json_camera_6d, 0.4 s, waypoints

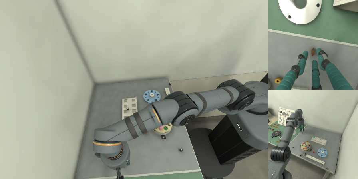R -54 340 584, 7 66 75, -56 65 -52, 31. Base. Camera 711, -9 -66 -74
{"arm": {"position": [-0.054, 0.340, 0.584], "rotation": [0.827, 0.376, -0.417, -0.557, 0.647, -0.520], "gripper": 0.031}, "base": [0.000, 0.000, 0.000]}

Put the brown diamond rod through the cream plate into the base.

{"arm": {"position": [-0.052, 0.358, 0.602], "rotation": [0.813, 0.392, -0.431, -0.578, 0.639, -0.508], "gripper": 0.031}, "base": [0.000, 0.000, 0.000]}
